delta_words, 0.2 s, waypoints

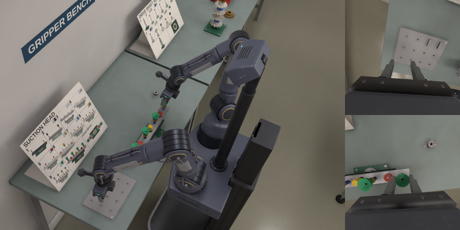R 126 1422 1236, -18 98 10, 46 -1 89, 35. L -121 1437 708, 0 100 0, 27 0 96, 45. Base. Camera 1571, 9 77 63, 99 -12 0

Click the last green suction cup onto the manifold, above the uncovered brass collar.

R down 1 tipaway 0 open 25 L right 0 B500500500
